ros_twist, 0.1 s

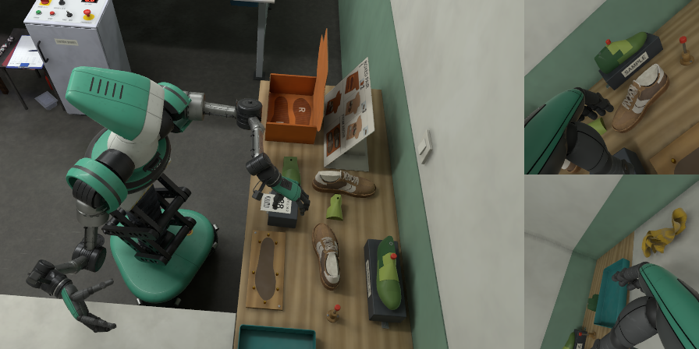R 344 -487 296, 81 58 3, 56 -77 -31, 96, tips 15 -12 123, 21 106 124, 4 106 125, -13 107 122, -28 104 102. L 626 77 219, 8 -4 -100, -96 -28 -7, 81, tips 15 0 126, 21 -95 126, 4 -98 125, -12 -98 122, -28 -99 105. Base. Camera 862 -655 1513, -24 52 -82, 88 48 4

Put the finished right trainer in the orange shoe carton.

right_twist: {linear: {x: 0.000, y: 0.000, z: 0.000}, angular: {x: 0.00, y: 0.00, z: 0.00}}
right_gripper: {position: 0.096}
right_thumb: {thumb_x: 0.000, thumb_y: 0.000, thumb_z: 0.000}
right_index: {index_x: 0.000, index_y: 0.000, index_z: 0.000}
right_middle: {middle_x: 0.000, middle_y: 0.000, middle_z: 0.000}
right_ring: {ring_x: 0.000, ring_y: 0.000, ring_z: 0.000}
right_little: {little_x: 0.000, little_y: 0.000, little_z: 0.000}
left_twist: {linear: {x: 0.219, y: 0.029, z: -0.083}, angular: {x: -0.18, y: -0.38, z: 0.44}}
left_gripper: {position: 0.077}
left_thumb: {thumb_x: 0.000, thumb_y: 0.118, thumb_z: -0.013}
left_index: {index_x: 0.000, index_y: -0.072, index_z: -0.011}
left_middle: {middle_x: 0.000, middle_y: -0.024, middle_z: 0.000}
left_ring: {ring_x: 0.000, ring_y: 0.000, ring_z: 0.000}
left_little: {little_x: 0.000, little_y: 0.000, little_z: 0.000}
cmd_vel: {linear: {x: 0.000, y: 0.000}, angular: {z: 0.00}}
